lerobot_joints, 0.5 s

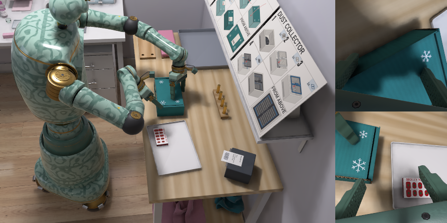R joints 83 33 -94 129 75 -125 116, 478 -126 137, 64 -12 -76, 23 -91 35, 85. L joints 85 7 -87 53 116 -79 27, 602 -7 69, -1 -36 -93, -61 -74 29, 100. Torso joints 267. Base. Camera 323 -1259 1348, 12 66 -74, 99 -13 4
{"right_j1.pos": 83.2, "right_j2.pos": 33.3, "right_j3.pos": -93.9, "right_j4.pos": 129.0, "right_j5.pos": 75.0, "right_j6.pos": -125.0, "right_j7.pos": 115.9, "right_grip.pos": 77, "left_j1.pos": 85.0, "left_j2.pos": 7.5, "left_j3.pos": -87.2, "left_j4.pos": 53.1, "left_j5.pos": 115.9, "left_j6.pos": -79.2, "left_j7.pos": 26.6, "left_grip.pos": 91, "t1.pos": 267.2, "forward.pos": 0.0, "left.pos": 0.0, "turn_left.pos": 0.0}

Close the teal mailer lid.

{"right_j1.pos": 85.5, "right_j2.pos": 47.1, "right_j3.pos": -92.4, "right_j4.pos": 123.4, "right_j5.pos": 67.9, "right_j6.pos": -108.9, "right_j7.pos": 78.7, "right_grip.pos": 75, "left_j1.pos": 86.9, "left_j2.pos": 7.1, "left_j3.pos": -87.1, "left_j4.pos": 53.0, "left_j5.pos": 116.6, "left_j6.pos": -81.8, "left_j7.pos": 28.1, "left_grip.pos": 91, "t1.pos": 267.0, "forward.pos": -0.1, "left.pos": 0.0, "turn_left.pos": 0.0}
